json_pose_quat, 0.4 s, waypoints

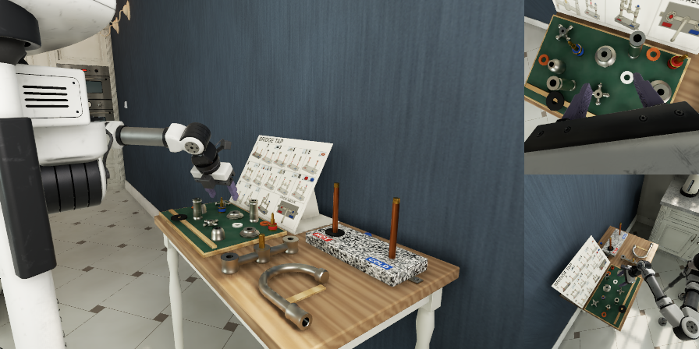R 688 39 118, 57 11 -81, 18 -98 -1, 69. Base. Camera -14 -577 372, 81 55 -20, 56 -83 -1
{"arm": {"position": [0.688, 0.039, 0.118], "rotation": [0.031, -0.949, -0.085, -0.303], "gripper": 0.069}, "base": [0.000, 0.000, 0.000]}

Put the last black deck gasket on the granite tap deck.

{"arm": {"position": [0.664, 0.185, 0.110], "rotation": [0.027, -0.952, -0.070, -0.298]}}
